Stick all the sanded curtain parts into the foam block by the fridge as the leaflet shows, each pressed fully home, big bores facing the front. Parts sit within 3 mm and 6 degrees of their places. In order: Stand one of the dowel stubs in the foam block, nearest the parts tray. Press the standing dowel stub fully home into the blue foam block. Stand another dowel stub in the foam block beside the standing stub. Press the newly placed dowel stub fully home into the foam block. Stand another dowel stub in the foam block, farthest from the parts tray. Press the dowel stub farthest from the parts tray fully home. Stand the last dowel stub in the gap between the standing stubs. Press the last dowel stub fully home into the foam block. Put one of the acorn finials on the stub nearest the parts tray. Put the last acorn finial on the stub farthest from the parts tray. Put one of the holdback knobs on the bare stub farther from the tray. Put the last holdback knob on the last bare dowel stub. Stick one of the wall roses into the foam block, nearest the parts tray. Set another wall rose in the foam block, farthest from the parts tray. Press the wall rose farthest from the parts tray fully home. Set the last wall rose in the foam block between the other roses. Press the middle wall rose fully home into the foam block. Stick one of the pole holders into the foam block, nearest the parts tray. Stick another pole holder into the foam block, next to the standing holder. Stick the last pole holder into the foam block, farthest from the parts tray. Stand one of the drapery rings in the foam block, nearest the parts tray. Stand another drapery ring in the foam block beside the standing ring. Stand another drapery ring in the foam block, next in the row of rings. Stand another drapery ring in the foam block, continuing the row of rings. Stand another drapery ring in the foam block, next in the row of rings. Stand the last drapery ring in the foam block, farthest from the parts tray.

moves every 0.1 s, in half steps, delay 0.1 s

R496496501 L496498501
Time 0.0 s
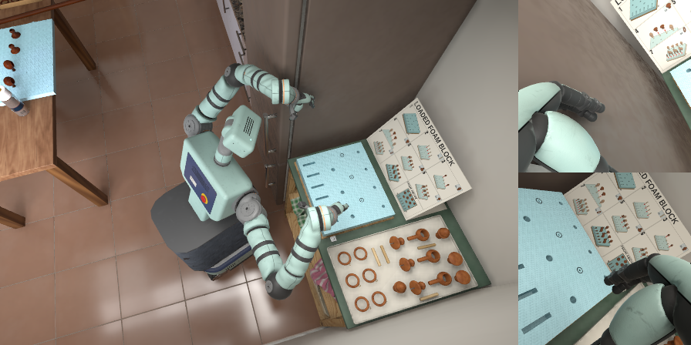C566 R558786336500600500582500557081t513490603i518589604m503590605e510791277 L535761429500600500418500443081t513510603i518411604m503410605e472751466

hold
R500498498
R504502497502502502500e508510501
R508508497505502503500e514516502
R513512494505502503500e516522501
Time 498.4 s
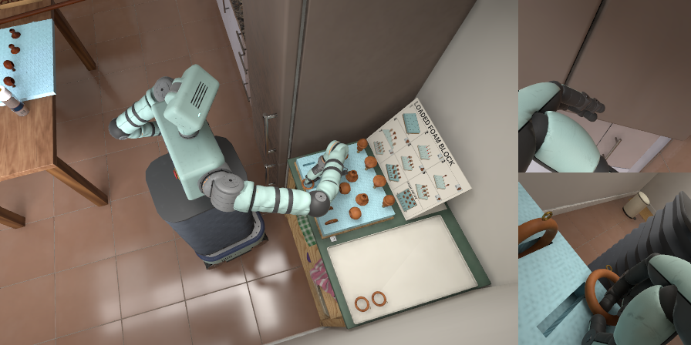C566 R550836389500600498409500459000t515529591i516547591m506537556e543769340 L409883488503594533408516464081t513510603i518411604m503410605e347792434

Ri500498499
Rt500501500i500499500
Rt500499500i500501500
Rt500498500i500501500
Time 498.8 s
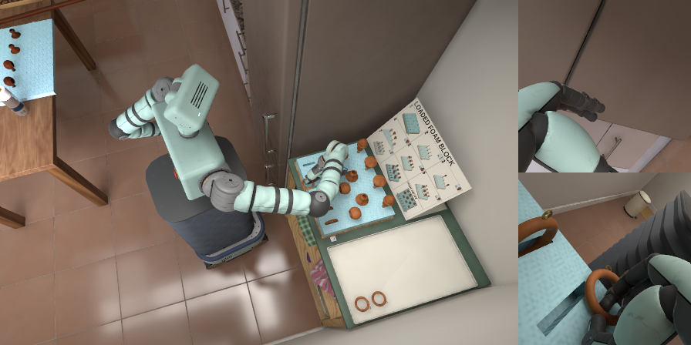C566 R550836389501600498409500459001t515528591i515547592m506537556e543769340 L409883488503594533408516464081t513510603i518411604m503410605e347792434

Rt500498500i500502500
Rt500497500i500503500
Rt500495500i499507500m500500501
Rt500496500m500500504
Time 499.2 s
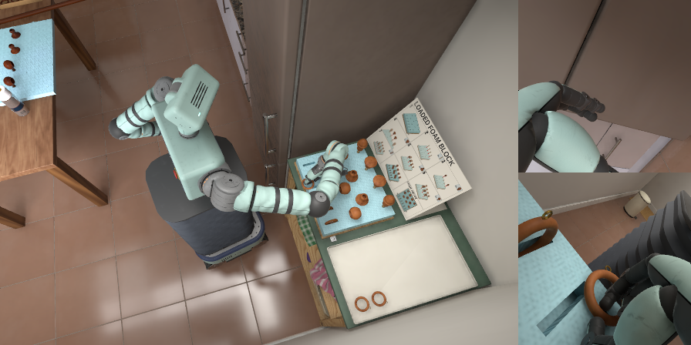C566 R550836389501600498409500459005t515526591i515550592m506537556e543769340 L409883488503594533408516464081t513510603i518411604m503410605e347792434

Rm500500505
Rm500500504
Rm500500503
Rt499500500
hold
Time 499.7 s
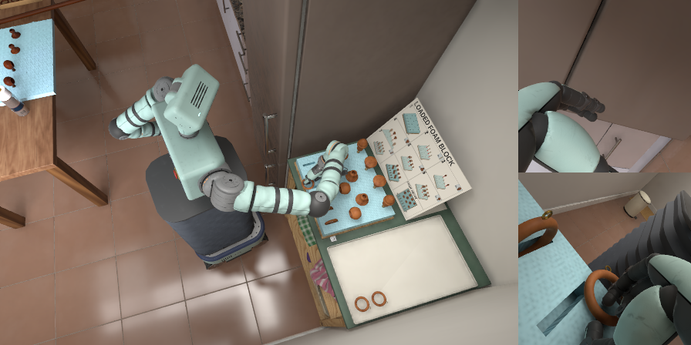C566 R550836389501600498409500459011t515523591i514555592m506536562e543769340 L409883488503594533408516464081t513510603i518411604m503410605e347792434

hold
R500486500
R499472498
R499454496499506498500
R500442494501516496500
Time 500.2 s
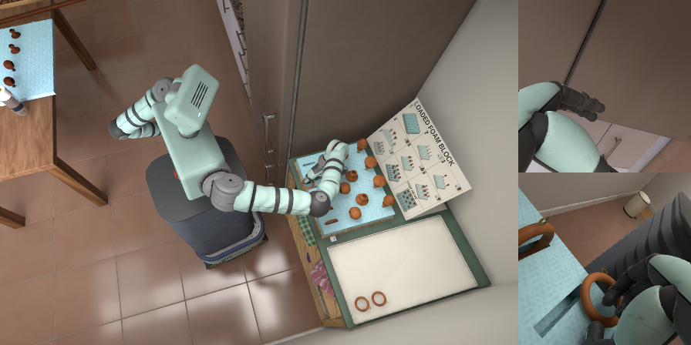C566 R550833389501600498409500459011t514523591i514555592m506536562e543767340 L409883488503594533408516464081t513510603i518411604m503410605e347792434

R503454489500532492500
R506470484499546488500
R509482481498552486500e486518448
R509490481496554485500
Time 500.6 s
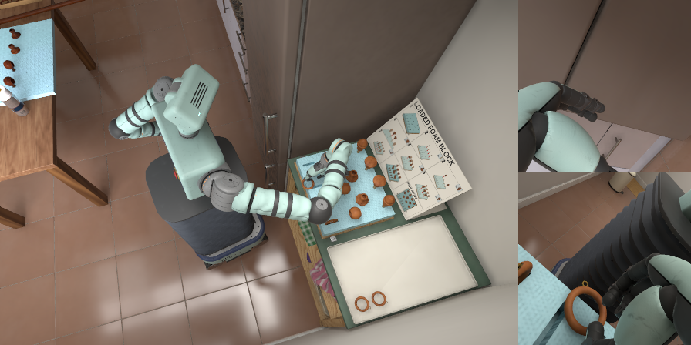C566 R551824387507600497402507481011t514523591i514555592m506536562e543764331 L409883488503594533408516464081t513510603i518411604m503410605e347792434

R508494483494554485500
R508496483494554487500
R510498483493552487500
R510498483491552488500
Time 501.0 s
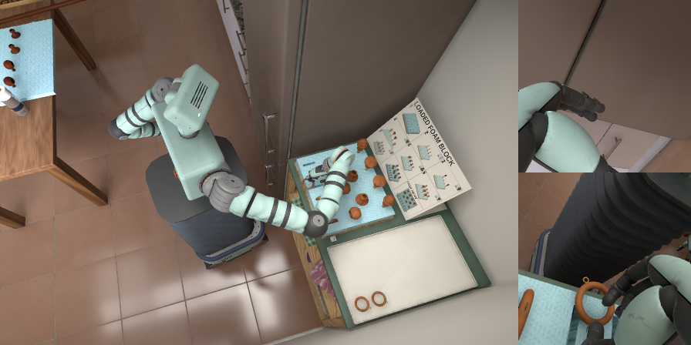C566 R554822383516598489404518522011t514523591i514555592m506536562e539769322 L409883488503594533408516464081t513510603i518411604m503410605e347792434

R510498485489554489500
R510498485489554489500
R510498485489552490500
R510498485488552493500
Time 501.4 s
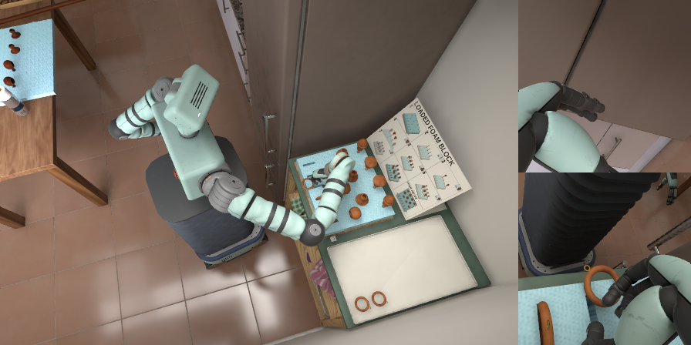C566 R557822379517595473423530556011t514523591i514555592m506536562e537771316 L409883488503594533408516464081t513510603i518411604m503410605e347792434

R512498484486554493500
R512500484484552496500
R510502485485548498500
R511504487489542497500
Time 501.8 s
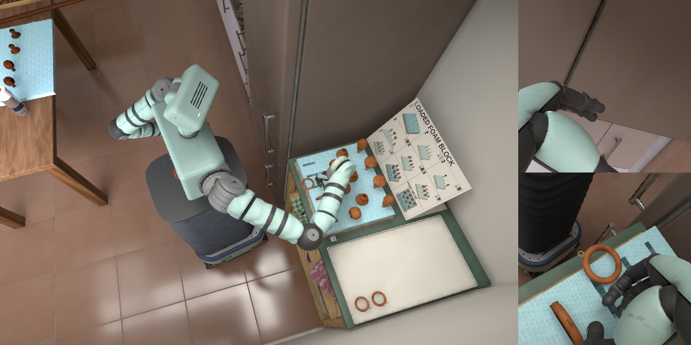C566 R559823375507591458452540578011t514523591i514555592m506536562e535772313 L409883488503594533408516464081t513510603i518411604m503410605e347792434

R508510490493524498500
R504514491
R502516491
R500514492
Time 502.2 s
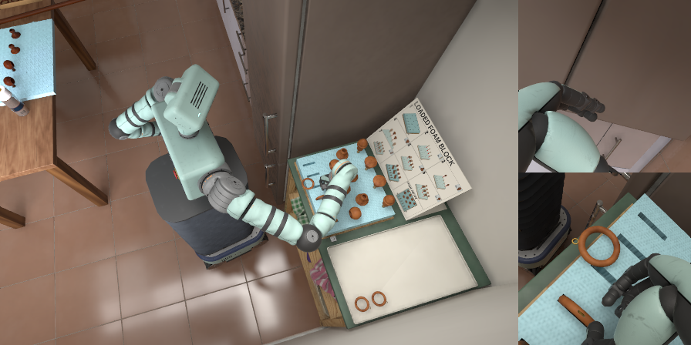C566 R561825372499588452469545584011t514523591i514555592m506536562e534773312 L409883488503594533408516464081t513510603i518411604m503410605e347792434

R501508496
R499500498
hold
hold
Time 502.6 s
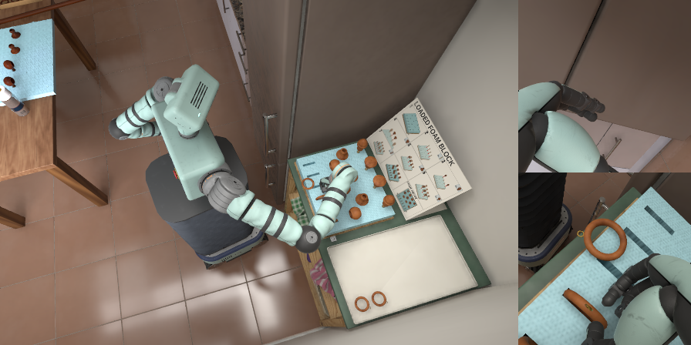C566 R561828371499588452469545584011t514523591i514555592m506536562e534774312 L409883488503594533408516464081t513510603i518411604m503410605e347792434

R498500499503500495500e491512490
R497504495508500490500e484514479
R496506491510500489500
R498504492508500490500
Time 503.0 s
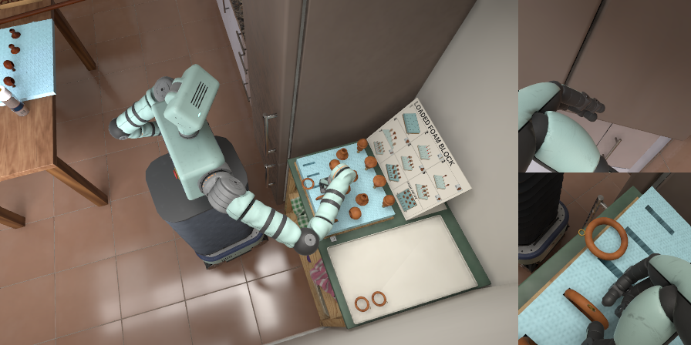C566 R561829370503589455470544585011t514523591i514555592m506536562e532775309 L409883488503594533408516464081t513510603i518411604m503410605e347792434

R499502496504500493500
hold
R498498501
hold
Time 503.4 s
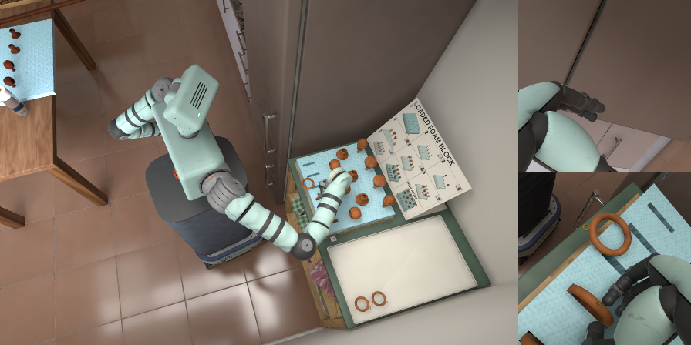C566 R561830369507591458473542587011t514523591i514555592m506536562e530776306 L409883488503594533408516464081t513510603i518411604m503410605e347792434

Rt500503500i500497500
Rt501505500i501495500
Ri501495500
Ri500494500
Rt500502499i500499499
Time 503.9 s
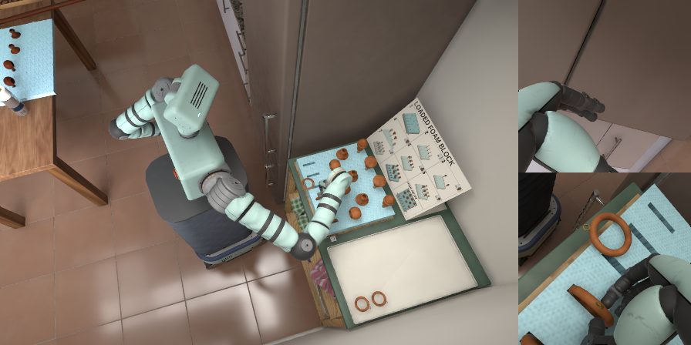C566 R561830369507591458473542587005t515527591i515551592m506536562e530776306 L409883488503594533408516464081t513510603i518411604m503410605e347792434

Ri500500499
Rt500502500
Rt500503500
Rt500504500
Rt500504500
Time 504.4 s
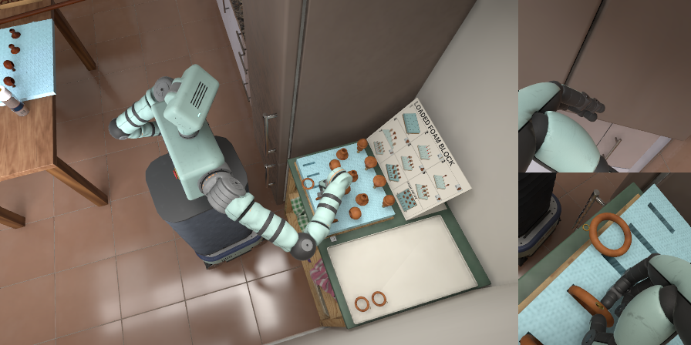C566 R561830369507591458473542587002t515530591i515551592m506536562e530776306 L409883488503594533408516464081t513510603i518411604m503410605e347792434

Rt500503500
Rt500499499i500498499
Rt500501498i501496498m500500498
Rm500500497
hold
Rm500500497
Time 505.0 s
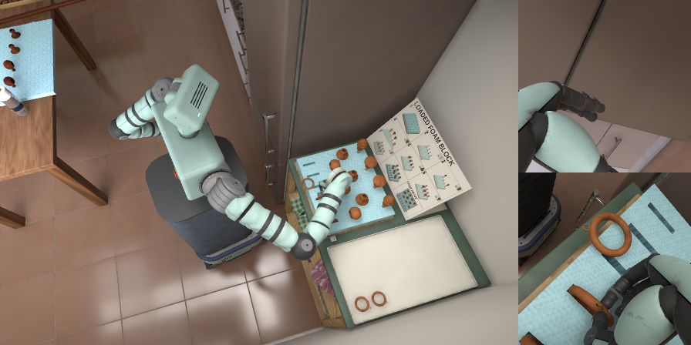C566 R561830369507591458473542587000t515532590i515550591m506536560e530776306 L409883488503594533408516464081t513510603i518411604m503410605e347792434

hold
Rm500500497
hold
Rt500501500
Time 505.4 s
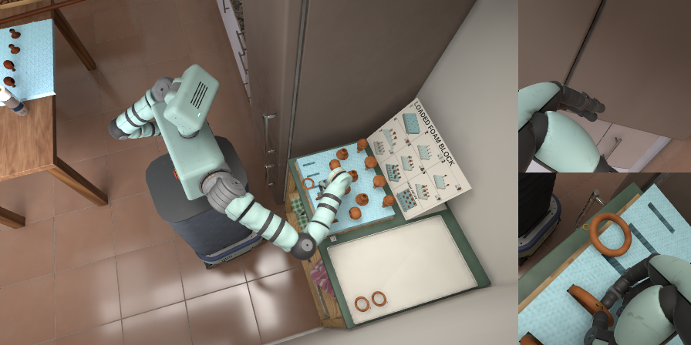C566 R561830369507591458473542587000t515532589i515550591m506537557e530776306 L409883488503594533408516464081t513510603i518411604m503410605e347792434

R501494502493500506500
R501492504486500510500
R501498504489500507500
R499504502t500502499m500501500
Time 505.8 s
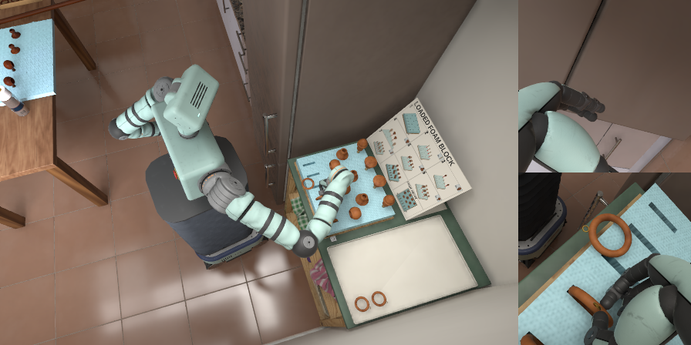C566 R561829369504588454471545584000t515532590i515550591m506536556e532775309 L409883488503594533408516464081t513510603i518411604m503410605e347792434

R498504501i500498500
hold
hold
hold
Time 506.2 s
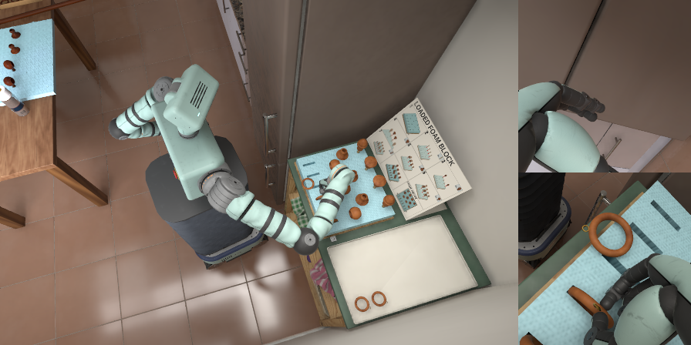C566 R561830370503588452471546584000t515531590i515549591m506537556e532775310 L409883488503594533408516464081t513510603i518411604m503410605e347792434

R501498502493500504500
R501496502487502507500
R501500502491502506500
R500504500
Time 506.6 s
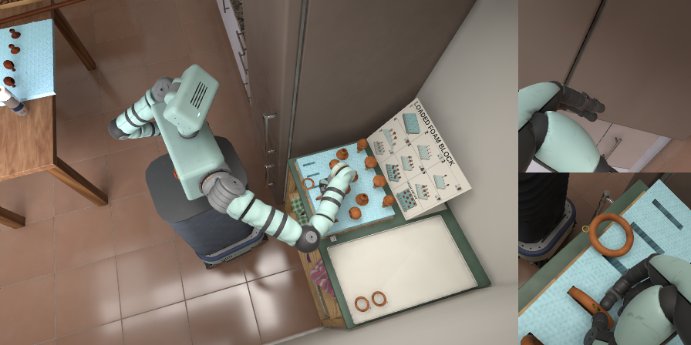C566 R561830370500585448470549581000t515531590i515549591m506537556e534775313 L409883488503594533408516464081t513510603i518411604m503410605e347792434

R498504501
hold
hold
R499502498
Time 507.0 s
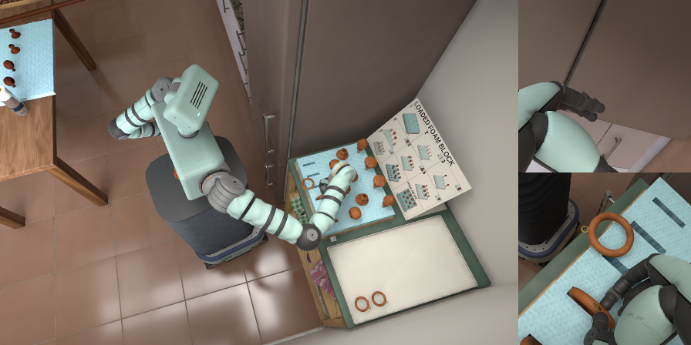C566 R561830370499585447469550581000t515531590i515549591m506537556e534775314 L409883488503594533408516464081t513510603i518411604m503410605e347792434

Rt501502500
Rt500501500i500499500
Rt500499500i500501500
Rt500499500
Rt500498500i500502500
Rt500498500i500503500
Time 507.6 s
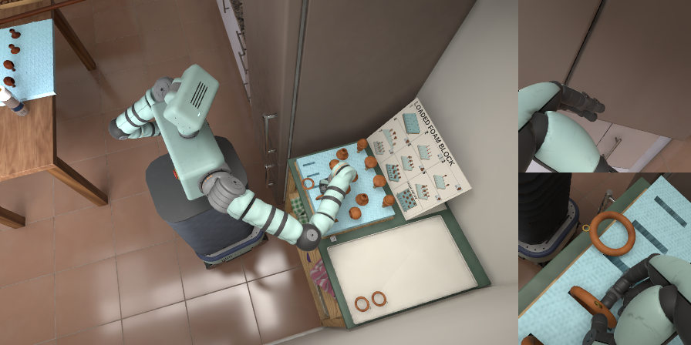C566 R561831370499585447469550581002t515530590i515550591m506537556e534775313 L409883488503594533408516464081t513510603i518411604m503410605e347792434

Rt499495500i499505500m500500501
Rm500499503
R498496501t500496500i499503500m500499504
Rt500498501m500500504
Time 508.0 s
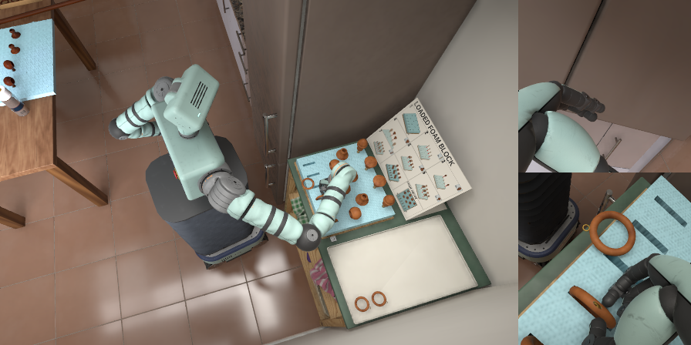C566 R561831370499585447469550581008t514525590i515555591m506537558e534775313 L409883488503594533408516464081t513510603i518411604m503410605e347792434

Rm500500503
hold
Rt500499500m500500501
hold
Rm500500501
R498496501501500498500
R498496499508498492500
